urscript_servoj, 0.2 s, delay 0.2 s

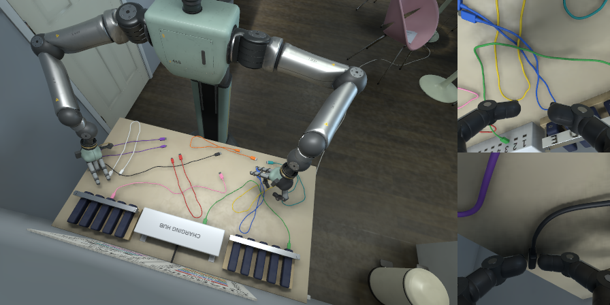R joints 72 64 -99 105 -52 -35 62, 544 -388 9, 40 -16 -90, 49 87 7, 10, tips 0 -16 129, 23 102 130, 0 11 131, -23 103 129. L joints 103 84 -109 111 -70 2 -13, 464 440 138, 20 -15 -97, 63 78 1, 25, tips 0 23 129, 23 -103 129, 0 -20 131, -23 -103 129. Torso joints 770. Base. Camera 768 305 966, -46 -8 -89, -26 96 5
servoj([1.2599, 1.1254, -1.7275, 1.8317, -0.9089, -0.6108, 1.0872]) # right
rq_move(235) # right
set_thumb([0.000, -0.016, 0.129]) # right
set_index([0.023, 0.102, 0.130]) # right
set_middle([0.000, 0.011, 0.131]) # right
set_ring([-0.023, 0.103, 0.129]) # right
servoj([1.8008, 1.4741, -1.8996, 1.9304, -1.2196, 0.0369, -0.2291]) # left
rq_move(204) # left
set_thumb([0.000, 0.023, 0.129]) # left
set_index([0.023, -0.103, 0.129]) # left
set_middle([0.000, -0.020, 0.131]) # left
set_ring([-0.023, -0.103, 0.129]) # left
set_torso([0.770])
set_base([0.000, 0.000, 0.0000])

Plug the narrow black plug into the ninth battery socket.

rq_move(255) # right
set_thumb([0.000, -0.011, 0.129]) # right
set_index([0.023, 0.103, 0.129]) # right
set_middle([0.000, 0.004, 0.129]) # right
set_thumb([0.000, 0.022, 0.129]) # left
set_ring([-0.023, -0.103, 0.128]) # left
